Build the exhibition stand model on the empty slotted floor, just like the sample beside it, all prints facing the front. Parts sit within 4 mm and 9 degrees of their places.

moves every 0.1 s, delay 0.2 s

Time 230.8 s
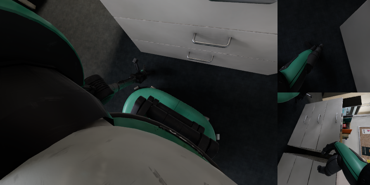C574 R620572212551570550430500571042t515518625i524575625m506576625r490540566l478539560e564477143 L461717296574561528566426485030t555396575i527357597m507345601r479356598l459377585e432591254 E534563

L501498500t501500500m494503502r508498498
L501496499m493503503
L499494499t501500500m493503503r509498498
L500491500m492502502
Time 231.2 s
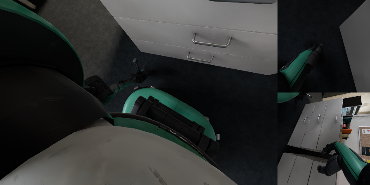C574 R620572212551570550430500571042t515518625i524575625m506576625r490540566l478539560e564477143 L461717296574561527566426485030t557397575i527357597m507347601r480356598l459377585e431591252 E534563

L499489500m491503502r510498498
L499488500m491502502
L498488500t498499500m490502502r511498498
L500489500m490501502
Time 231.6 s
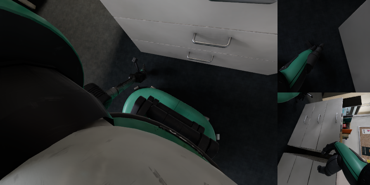C574 R620572212551570550430500571042t515518625i524575625m506576625r490540566l478539560e564477143 L461713296574561527566426485029t557397575i527357597m507348602r480356598l459377585e429589245 E534563

L499491500m489502503r512498498
L500494500t501500500m489504504r512497496
L500496500m488504503
Lm488503502r513498497
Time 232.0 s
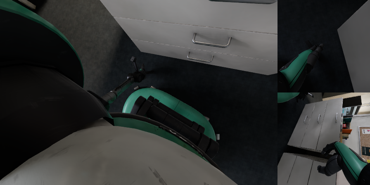C574 R620572212551570550430500571042t515518625i524575625m506576625r490540566l478539560e564477143 L461709296574561527566426485029t556396575i527357597m507347602r480354597l459377585e428588240 E534563

Lm487501500r514499498
Lt499500500m487502501r514499497
Lm486501501r514499498
Lm485501500r515498496
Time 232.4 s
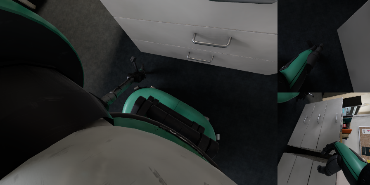C574 R620572212551570550430500571042t515518625i524575625m506576625r490540566l478539560e564477143 L461709296574561528566426485029t557396574i527357597m507349604r480355598l459377585e428588239 E534563

Lm485501500r515498495
Lm484501499
Lr516498495
Lm483501499r516498494
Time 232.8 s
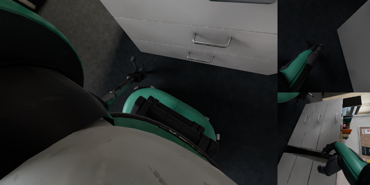C574 R620572212551570550430500571042t515518625i524575625m506576625r490540566l478539560e564477143 L461709296575561528566426485029t556396574i527357597m507348603r480356599l459377585e428588239 E534563

hold
Lm482502500r517497493
Lr517497493
Lr518500498
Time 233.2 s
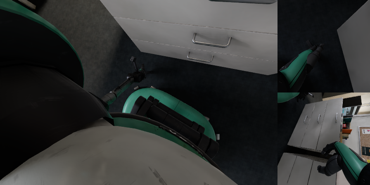C574 R620572212551570550430500571042t515518625i524575625m506576625r490540566l478539560e564477143 L461709296575561528566426485030t556396574i527357597m507347602r480353594l459377585e428588239 E534563

Lm482502500
Lm483498496r516505506
Lm487494493r513508510
Lm491493492r505508511l501501501
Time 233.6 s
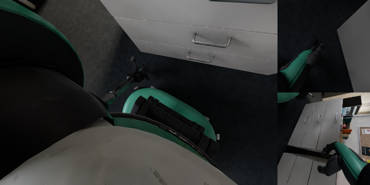C574 R620572212551570550430500571042t515518625i524575625m506576625r490540566l478539560e564477143 L461709296575561528566426485025t556396574i527357597m494356610r493347583l459376584e428588239 E534563

Lm494492490r502510513
Lm496490489r499511514
Lm503491490r495507511
Lm508495496r492504508
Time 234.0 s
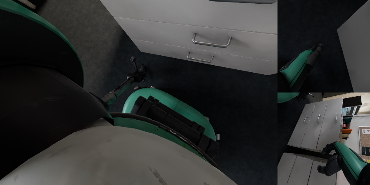C574 R620572212551570550430500571042t515518625i524575625m506576625r490540566l478539560e564477143 L461709296574561528566426485026t556396574i527357597m490354609r494351589l460377585e428588239 E534563

Lm509496496r491503507 B501499500
Lm507496496 B507493500
Lm507496496r496502502 B517483500
Lm505496496 B526474500
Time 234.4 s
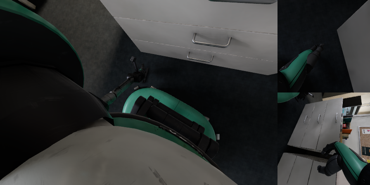C574 R621572212551570550430500571042t515518625i524575625m506576625r490540566l478539560e565477143 L462709296575561528566426485027t556396574i527357597m499351607r485354596l460377585e429588239 E534563

Lm503496496 B529472500
Lm501497496 B524476500
Lm500497496 B513487500
hold
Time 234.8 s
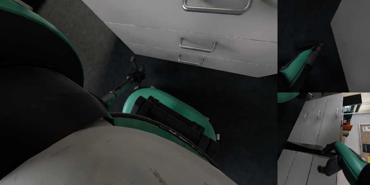C574 R625571211550570550430500571042t515518625i524575625m506576625r490540566l478539560e568476141 L465707294574561528566426485029t556396574i527357597m504348604r483356597l460377585e432587238 E534563

hold
Lm500498497
Lm500498497
hold
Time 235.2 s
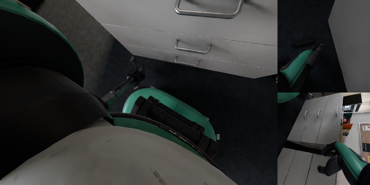C573 R624572212551570550429500571042t515518625i524575625m506576625r490540566l478539560e568477142 L464709295574561528566426486029t556396574i527357597m504348604r483355597l460377585e431588238 E534563

hold
hold
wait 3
L500500500500502501500
L500500499501505502500
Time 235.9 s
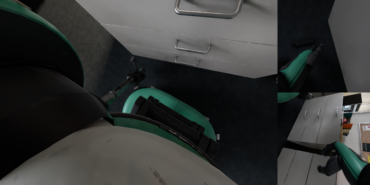C573 R624572212550570550429500571042t515518625i524575625m506576625r490540566l478539560e568477142 L464709295574561528566426485029t556396574i527357597m504348605r483355597l460377585e431588238 E534563

L501500498502508503500
L501501497502511504500
L501501496502515506500e501500500
L501502496503518507500e502500500
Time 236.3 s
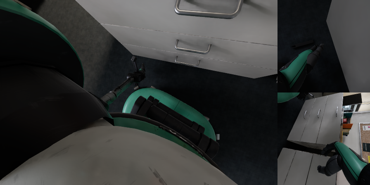C573 R624572212550570550429500571042t515518625i524575625m506576625r490540566l478539560e568477142 L464709294574563523567428479029t556396574i527357597m504348605r483355597l460377585e431588238 E534563

L501502494503521508500e502500499
L500503493504524509500e500500501
L499503492504527510500e500500500
L498504492504530511500e500500501
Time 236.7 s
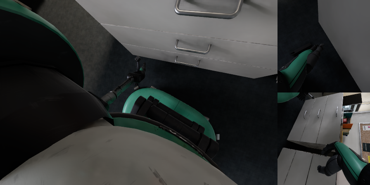C573 R624572212550570550429500571042t515518625i524575625m506576625r490540566l478539560e568477142 L464710292572569506565436459029t556396574i527357597m504348605r483355597l460377585e431589238 E534563

L497504492504533512500e500500501
L496504491505536513500e499500501
L494504490505538513500e499500501
L491505490505540514500e500500501
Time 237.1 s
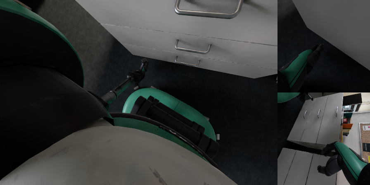C573 R624572212550570550429500571042t515518625i524575625m506576625r490540566l478539560e568477142 L463712287558580482550449430029t556396574i527357597m504348605r483355597l460377585e431589239 E534563

L489505491505542515500e500500501
L487505491505544516500e500500501
L486504493505545516500e499500502
L484503495504547516500e499500502
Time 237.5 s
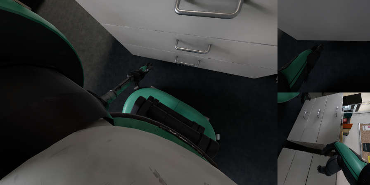C573 R624572212550570550429500571042t515518625i524575625m506576625r490540566l478539560e568477142 L458715283525590465513461409029t556396574i527357597m504348605r483355597l460377585e431589239 E534563

L482503497504548517500e500500502
L481502499503549517500e500500501
L480501501503550517500e500500502
L480500504503550517500e499500502
